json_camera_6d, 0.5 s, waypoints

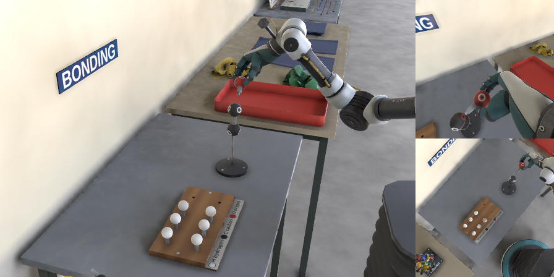R 111 -188 1475, -47 88 6, -46 -30 83, 35, tips 15 20 124, 24 70 125, 7 71 125, -10 42 56, -22 42 51. Base. Camera 823, 2 -88 -48
{"arm": {"position": [0.111, -0.188, 1.475], "rotation": [-0.754, -0.359, -0.551, -0.463, -0.305, 0.832], "gripper": 0.035, "thumb": [0.015, 0.020, 0.124], "index": [0.024, 0.070, 0.125], "middle": [0.007, 0.071, 0.125], "ring": [-0.010, 0.042, 0.056], "little": [-0.022, 0.042, 0.051]}, "base": [0.000, 0.000, 0.000]}

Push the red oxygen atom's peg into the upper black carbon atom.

{"arm": {"position": [0.114, -0.162, 1.488], "rotation": [-0.810, -0.413, -0.416, -0.331, -0.263, 0.906], "gripper": 0.021, "thumb": [0.016, 0.035, 0.121], "index": [0.023, 0.062, 0.124], "middle": [0.006, 0.064, 0.123], "ring": [-0.010, 0.042, 0.057], "little": [-0.021, 0.041, 0.052]}, "base": [0.000, 0.000, 0.000]}
